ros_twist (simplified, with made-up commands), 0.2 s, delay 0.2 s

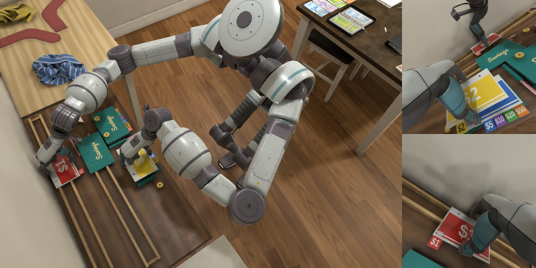R 968 -208 43, 0 0 -100, 100 -3 0, 55, tips 22 7 153, 21 109 155, 9 54 93. L 699 -24 69, 1 0 -100, -100 6 -1, 68, tips 21 3 153, 22 -116 155, 9 -56 79. Camera 874 633 1218, -34 -43 -83, -80 60 1

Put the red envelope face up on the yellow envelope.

right_twist: {linear: {x: 0.000, y: -0.003, z: -0.003}, angular: {x: 0.00, y: 0.00, z: 0.00}}
right_gripper: {position: 0.055}
right_thumb: {thumb_x: 0.000, thumb_y: 0.000, thumb_z: 0.000}
right_index: {index_x: 0.000, index_y: 0.000, index_z: 0.000}
right_middle: {middle_x: 0.000, middle_y: 0.000, middle_z: 0.000}
left_twist: {linear: {x: -0.007, y: -0.009, z: -0.022}, angular: {x: 0.00, y: 0.00, z: 0.00}}
left_gripper: {position: 0.053}
left_thumb: {thumb_x: 0.000, thumb_y: 0.000, thumb_z: 0.000}
left_index: {index_x: 0.000, index_y: 0.000, index_z: 0.000}
left_middle: {middle_x: 0.000, middle_y: 0.000, middle_z: 0.000}
